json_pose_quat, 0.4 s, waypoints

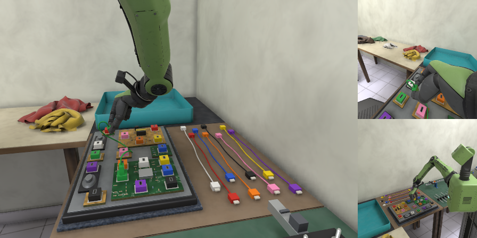R 374 -300 123, -25 42 -87, 72 68 12, 7, tips 16 33 124, 15 63 126, 7 45 62, -10 44 55. Base. Camera -153 -702 359, 89 33 -32, 35 -94 -1
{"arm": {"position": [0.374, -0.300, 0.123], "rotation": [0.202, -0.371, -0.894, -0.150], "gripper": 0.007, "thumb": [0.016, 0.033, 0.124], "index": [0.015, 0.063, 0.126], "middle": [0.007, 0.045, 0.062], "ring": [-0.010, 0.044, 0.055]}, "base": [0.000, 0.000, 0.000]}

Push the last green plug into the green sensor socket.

{"arm": {"position": [0.362, -0.288, 0.104], "rotation": [0.227, -0.419, -0.868, -0.138], "gripper": 0.000, "thumb": [0.016, 0.040, 0.122], "index": [0.016, 0.055, 0.124]}}
